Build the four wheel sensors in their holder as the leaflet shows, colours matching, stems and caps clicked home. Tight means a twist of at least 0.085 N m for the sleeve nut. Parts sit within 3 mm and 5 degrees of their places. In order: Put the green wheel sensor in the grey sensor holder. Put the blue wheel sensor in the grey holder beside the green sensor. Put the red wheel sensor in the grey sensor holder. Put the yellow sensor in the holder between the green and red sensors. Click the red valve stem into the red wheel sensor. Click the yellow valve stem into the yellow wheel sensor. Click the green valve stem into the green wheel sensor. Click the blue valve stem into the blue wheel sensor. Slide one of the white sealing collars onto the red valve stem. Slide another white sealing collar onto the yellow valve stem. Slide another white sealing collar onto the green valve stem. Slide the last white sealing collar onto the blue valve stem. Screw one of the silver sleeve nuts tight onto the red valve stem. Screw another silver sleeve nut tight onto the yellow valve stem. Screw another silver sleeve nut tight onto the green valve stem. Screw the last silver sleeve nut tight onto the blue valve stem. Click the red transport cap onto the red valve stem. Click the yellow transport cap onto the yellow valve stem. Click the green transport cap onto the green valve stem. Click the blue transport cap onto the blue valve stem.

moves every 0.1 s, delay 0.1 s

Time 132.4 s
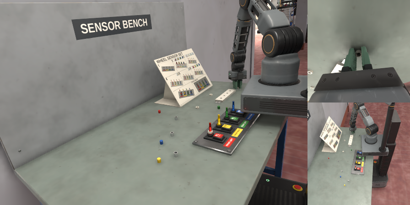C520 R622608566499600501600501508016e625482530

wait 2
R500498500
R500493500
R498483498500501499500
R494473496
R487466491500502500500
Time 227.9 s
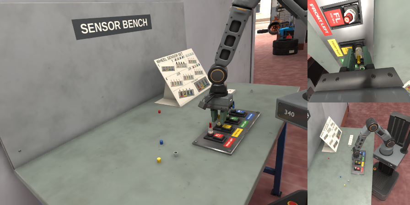C520 R554598439499600501416499555023e590472425

R500500500500447500500
R500500500500448500500
R500500500500452500500
R500500500500470500500
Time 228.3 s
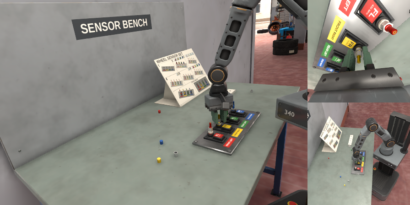C520 R554598439499600501402499479023e590472425

hold
R500500500500498500500
R500500500500500500477
hold
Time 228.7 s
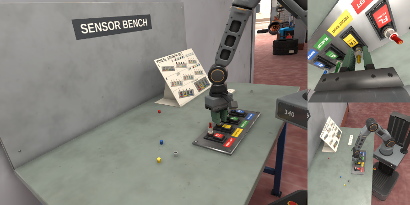C520 R554598439499600501408500461023e590472425

hold
hold
hold
hold
hold
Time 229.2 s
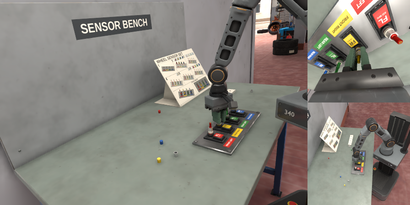C520 R554598439499600501408500462014e590472425

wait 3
R500500500500522500500
R500500500500545500500
R500500500500552500500
R500500500500552500500
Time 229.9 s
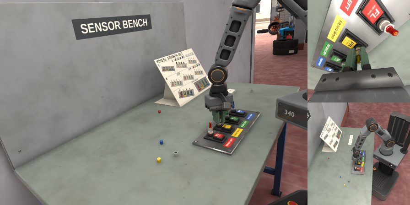C520 R554598439499600501400499495013e590472425

R500500500500552500500
R500500500500552500500
R500500500500552500500
R500500500500552500500
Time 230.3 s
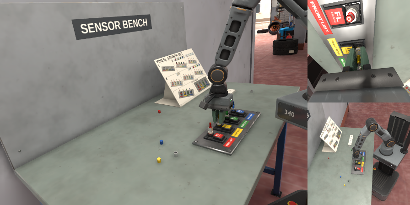C520 R554598439499600501427499568013e590472425

R500500500500552500500
R500500500500552500500
R500500500500552500500
R500500500500553500500
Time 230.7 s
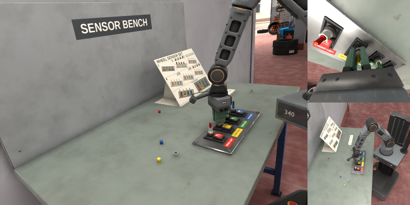C520 R554598439499600500498500600013e590472426

R500500500500552500500
R500500500500552500500
R500500500500552500500
R500500500500552500500
